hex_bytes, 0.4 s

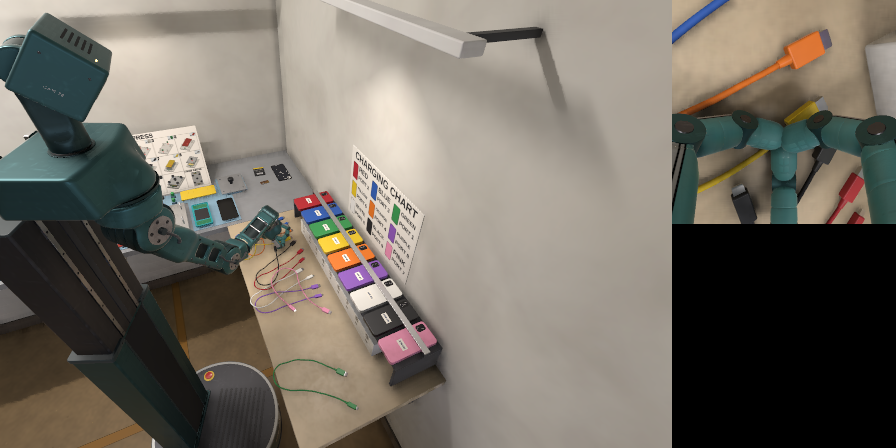R -193 1012 1018, 40 87 28, 86 -25 -45, 0, tips 0 -9 137, 5 3 136, -8 5 138. Base. Camera 1016, 2 67 75, 100 -3 0

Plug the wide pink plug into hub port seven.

8148067E5800800800F1B800800800800800800800800800800800800
